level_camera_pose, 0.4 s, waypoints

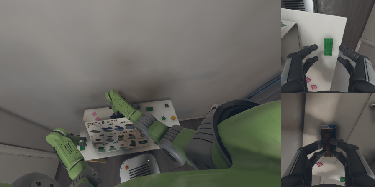R -199 805 391, -5 100 3, 44 5 -90, 7, tips 18 -11 145, 18 12 145, -18 13 146, -18 -15 147. L -463 849 140, 0 100 0, -97 1 -23, 56, tips 18 36 146, 18 -36 147, -18 -36 147, -18 36 146. Base. Camera 911, 0 81 59, 100 0 0
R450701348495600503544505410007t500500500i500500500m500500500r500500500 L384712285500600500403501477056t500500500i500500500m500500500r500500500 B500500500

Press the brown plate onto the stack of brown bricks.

R450698348495600503544505410059t500472501i500528501m500526500r500475499 L385720284500600500403500476041t500493500i500508500m500508500r500492500
